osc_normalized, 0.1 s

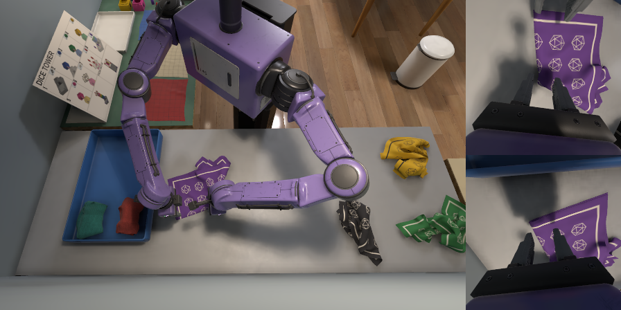R 517 125 842, -7 7 -100, -67 -74 0, 40. L 420 212 842, 11 -29 -95, -68 -72 14, 40. Base. Camera 526 426 1757, -31 -28 -91, -65 76 -1

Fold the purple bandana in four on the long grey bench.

[0.002, -0.030, 0.034, 0.010, 0.011, -0.078, 0.16, 0.021, 0.004, 0.037, 0.028, -0.011, -0.074, 0.16, 0.000, 0.000, 0.000]
